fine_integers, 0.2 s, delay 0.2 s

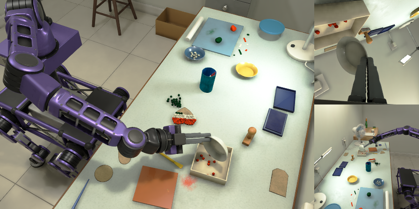R 777 -97 120, 68 66 -33, -45 73 52, 2. Camera 847 -571 828, -29 57 -77, 89 45 0
77688,-9737,11956,-1851,20023,8949,205

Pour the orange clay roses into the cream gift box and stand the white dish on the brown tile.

76578,-10787,12315,-2894,22288,6224,0
